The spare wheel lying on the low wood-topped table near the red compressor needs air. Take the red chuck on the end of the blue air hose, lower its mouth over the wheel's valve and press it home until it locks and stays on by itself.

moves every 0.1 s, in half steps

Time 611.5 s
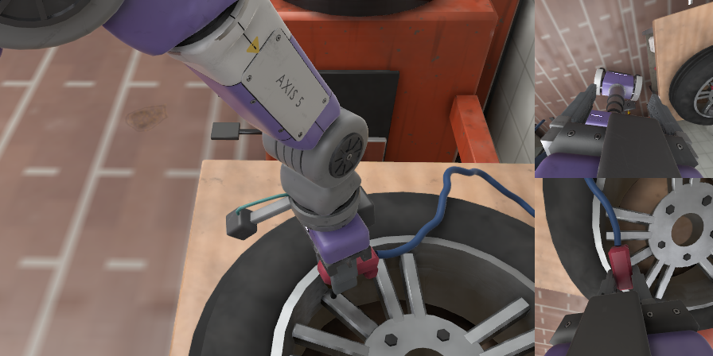C546 R515643349515599506537500407029e470526319 L413574409500600500589500455094e349502373

R499518499
R499508499
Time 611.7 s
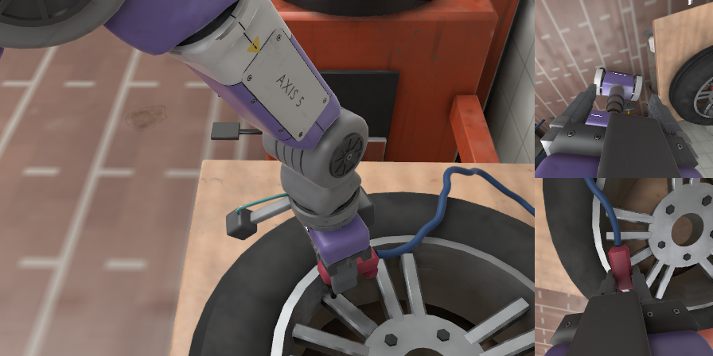C546 R515643349515599506537500407029e470526319 L414574409500600500589500455094e349502373

R499502499
R499498499
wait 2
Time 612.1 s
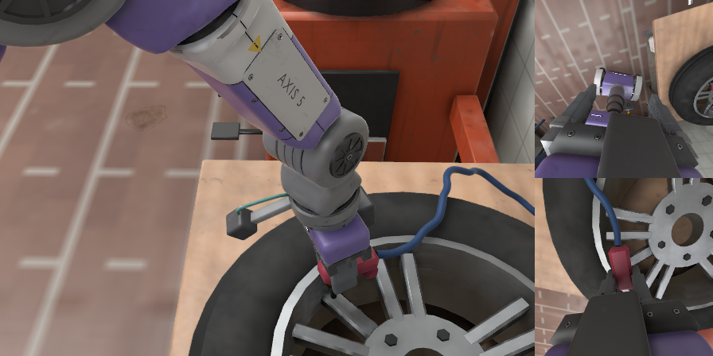C546 R515643349515599506537500407029e470525319 L414574409500600500589500455094e349502373

R499498499499500501518
hold
hold
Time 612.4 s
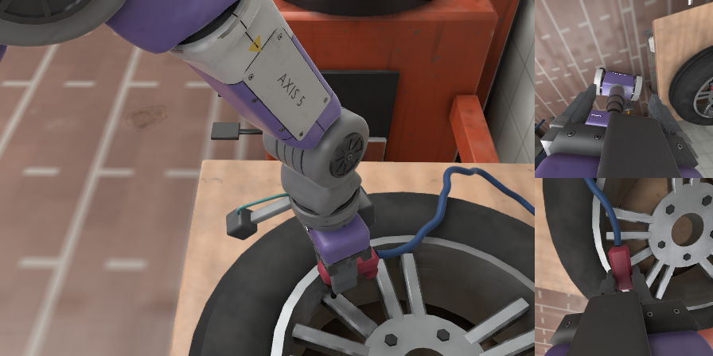C546 R515643349515599506537500407030e470525319 L414574409500600500589500455094e349502373

hold
hold
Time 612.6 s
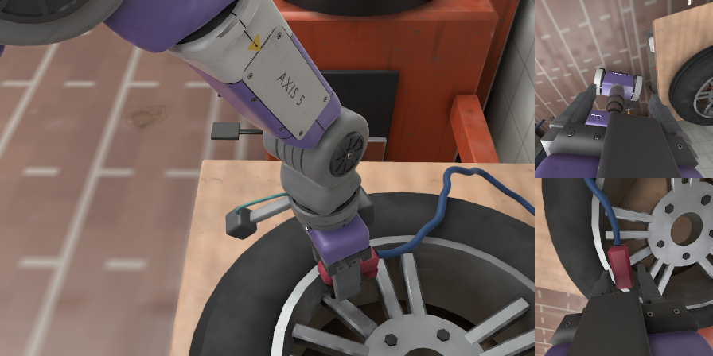C546 R515643349514599506537500407047e470525319 L414574409500600500589500455094e349502373

R501500501
R500492500500500500505
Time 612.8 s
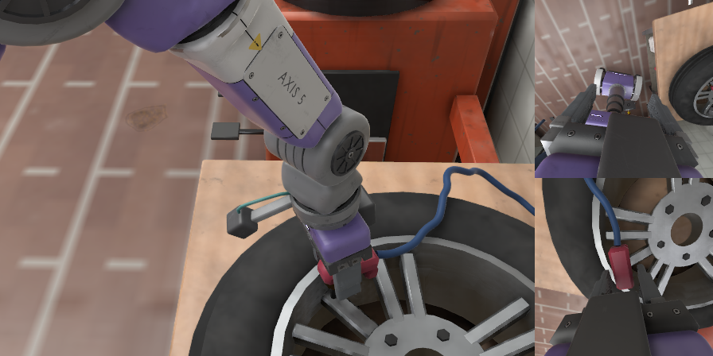C546 R515642349514599506537500407052e470525319 L414574409500600500589500455094e349502373

R496480498
R493458498500500500523
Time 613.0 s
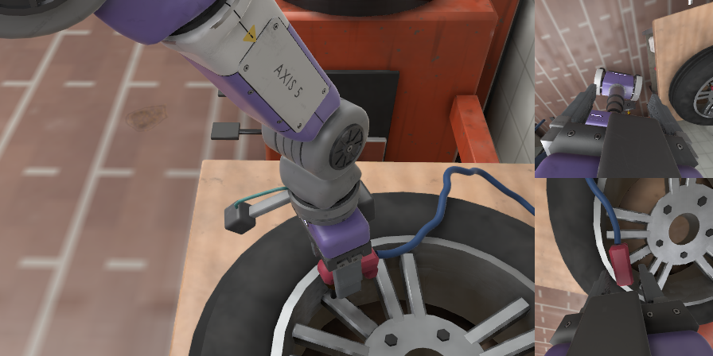C546 R515639349514599506537500407059e469524318 L414574409500600500589500455094e349502373

R492438497
R489426497500500500528
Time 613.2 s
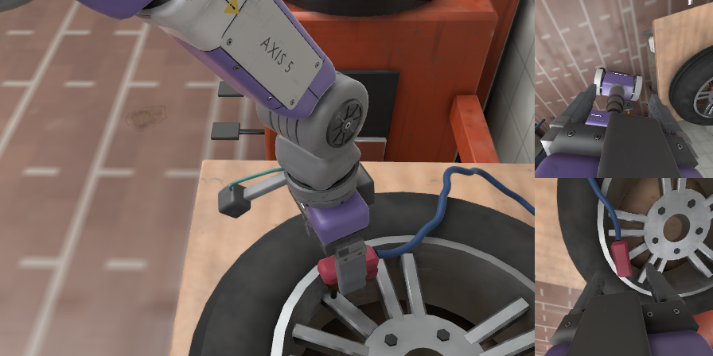C546 R514634349514599506537500407075e466519316 L414574409500600500589500455094e349502373

R489422497
R490434495
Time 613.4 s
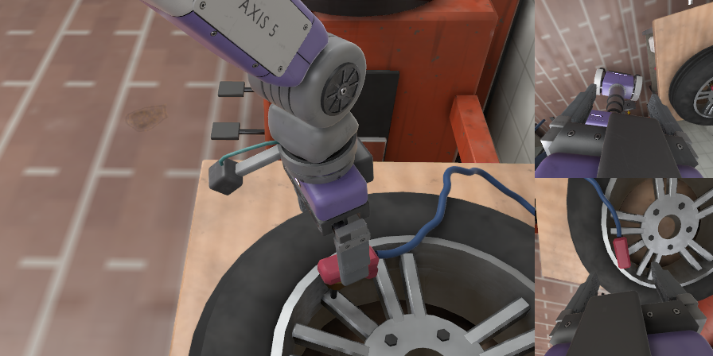C546 R513623348515599506537500407094e462514313 L414574409500600500589500455094e349502373

R493452498
R497472500
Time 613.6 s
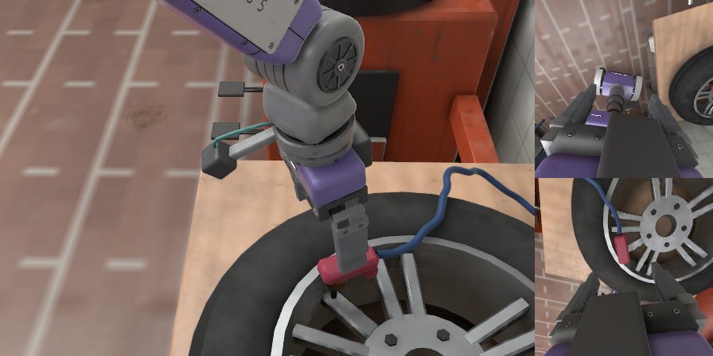C546 R512618348515599506537500407094e459511311 L414574409500600500589500455094e349502373

hold
hold
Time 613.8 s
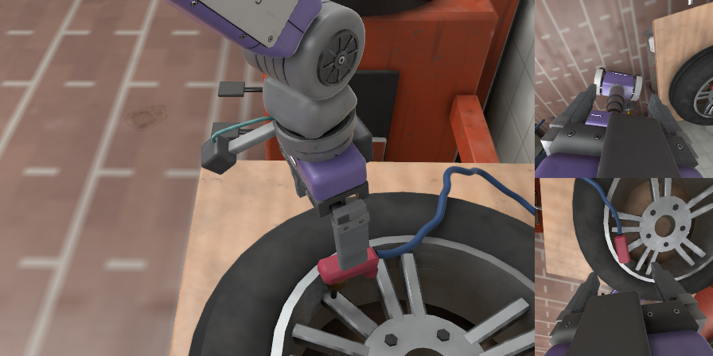C546 R512618348514599506537500407094e458511310 L414574409500600500589500455094e349502373

R500500500
hold
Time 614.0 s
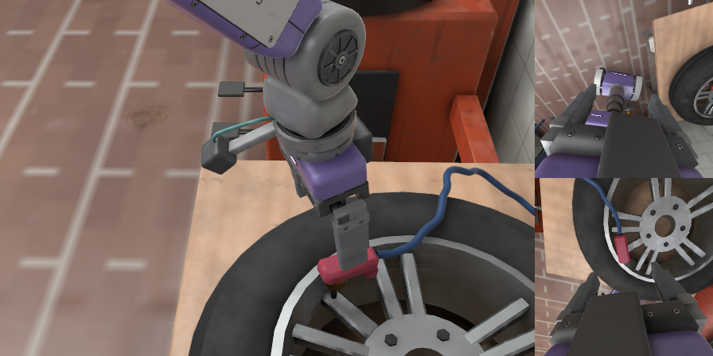C546 R512618348514599506537500407094e458511310 L414574409500600500589500455094e349502373

hold
hold
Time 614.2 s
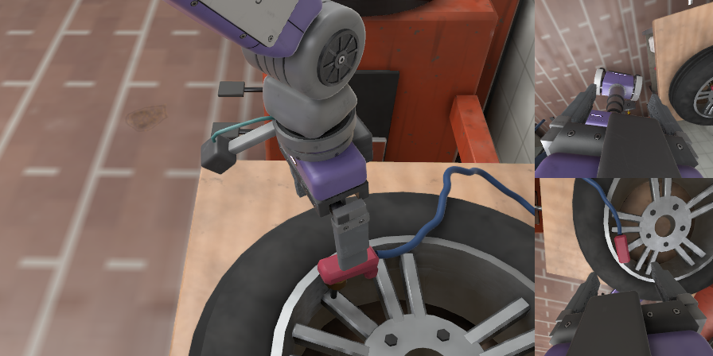C546 R512618348514599506537500407094e458511310 L414574409500600500589500455094e349502373

hold
hold
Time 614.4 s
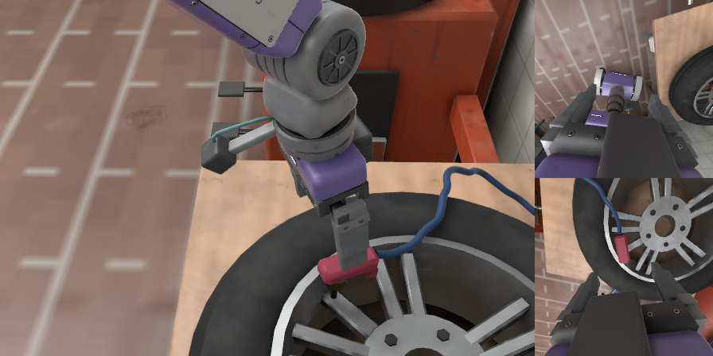C546 R512618348514599506537500407094e458511310 L414574409500600500589500455094e349502373

done
